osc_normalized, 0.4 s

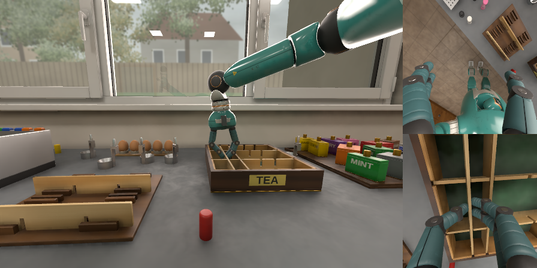R 450 -476 56, -7 -8 -99, -70 -71 11, 3, tips 0 -10 145, 12 10 147, -12 9 147. L 485 145 416, 0 0 -100, 0 -100 0, 126, tips 0 75 145, 12 -74 147, -12 -74 147. Base. Head -46 9. Camera 165 -67 205, 69 -71 -16, -72 -70 0

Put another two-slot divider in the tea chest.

[0.000, 0.000, 0.000, 0.000, 0.000, 0.000, 0.80, 0.000, -0.034, 0.001, 0.000, 0.024, 0.002, 0.000, 0.034, 0.002, 0.000, 0.000, 0.000, 0.000, 0.000, 0.000, -1.00, 0.000, 0.000, 0.000, 0.000, 0.000, 0.000, 0.000, 0.000, 0.000, 0.000, 0.000, 0.000, 0.000, 0.000]
